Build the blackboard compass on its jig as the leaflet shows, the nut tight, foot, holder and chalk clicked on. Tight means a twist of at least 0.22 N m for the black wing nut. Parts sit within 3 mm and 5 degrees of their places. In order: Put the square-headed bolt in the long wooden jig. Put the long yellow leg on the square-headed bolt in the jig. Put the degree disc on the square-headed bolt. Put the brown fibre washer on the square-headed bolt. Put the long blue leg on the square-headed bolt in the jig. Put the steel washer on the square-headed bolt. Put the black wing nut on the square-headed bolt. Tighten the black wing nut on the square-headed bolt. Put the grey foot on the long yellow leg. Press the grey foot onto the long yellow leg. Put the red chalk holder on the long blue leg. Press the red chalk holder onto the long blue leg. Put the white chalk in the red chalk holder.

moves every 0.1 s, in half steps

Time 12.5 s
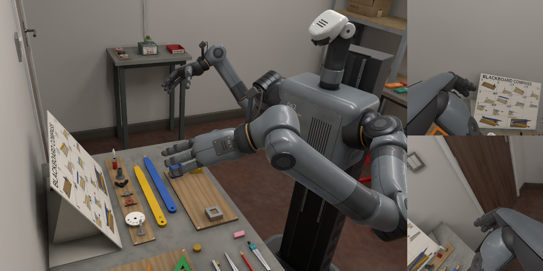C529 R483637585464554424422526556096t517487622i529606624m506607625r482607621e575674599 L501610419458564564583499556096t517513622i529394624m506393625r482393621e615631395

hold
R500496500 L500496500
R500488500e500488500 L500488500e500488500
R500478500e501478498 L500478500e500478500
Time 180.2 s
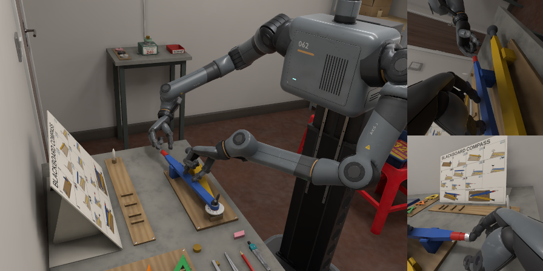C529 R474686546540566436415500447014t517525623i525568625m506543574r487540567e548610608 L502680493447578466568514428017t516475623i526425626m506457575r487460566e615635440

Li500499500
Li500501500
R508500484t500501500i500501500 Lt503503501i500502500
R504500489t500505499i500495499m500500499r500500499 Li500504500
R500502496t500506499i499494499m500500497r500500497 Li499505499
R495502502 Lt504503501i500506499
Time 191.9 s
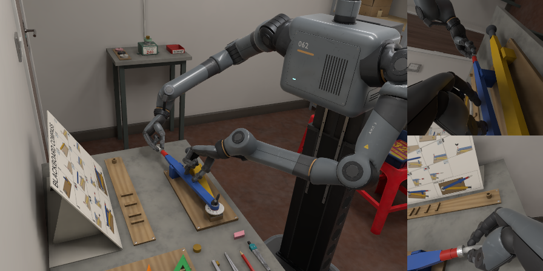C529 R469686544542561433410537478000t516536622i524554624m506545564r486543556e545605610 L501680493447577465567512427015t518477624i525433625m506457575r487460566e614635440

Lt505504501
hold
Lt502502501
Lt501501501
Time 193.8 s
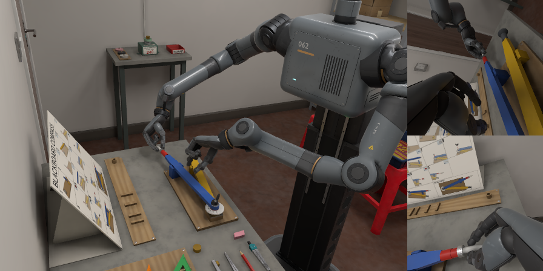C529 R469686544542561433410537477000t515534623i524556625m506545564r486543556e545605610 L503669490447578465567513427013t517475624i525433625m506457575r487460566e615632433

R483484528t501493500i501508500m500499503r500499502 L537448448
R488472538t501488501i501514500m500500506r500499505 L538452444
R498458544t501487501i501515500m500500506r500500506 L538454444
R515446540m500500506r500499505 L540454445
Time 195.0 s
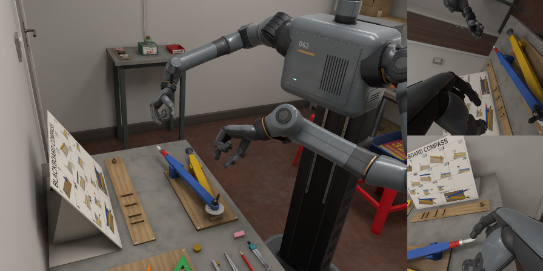C529 R474663560541562433410536478024t516519624i526574625m506544575r487541566e556591620 L524642462447578465567513427013t517475624i525433625m506457575r487460566e635616407

hold
hold
hold
hold
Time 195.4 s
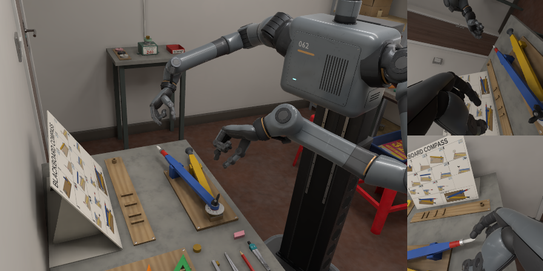C529 R474663559542562433410536477024t516519624i526574625m506544575r487541566e557591620 L524642462447578465567513427013t517475624i525433625m506457575r487459566e635616407

hold
hold
hold
hold
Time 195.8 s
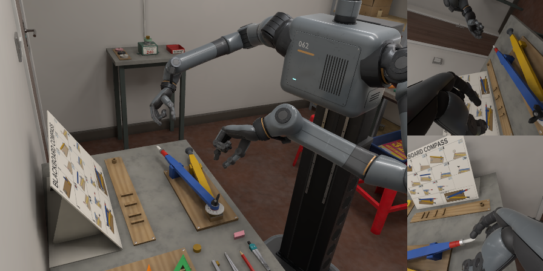C529 R474663560542562433410536477024t516519624i526574625m506544575r487541566e557591620 L524642462447578465567513427013t517475624i525433625m506457575r487460566e635616407

done
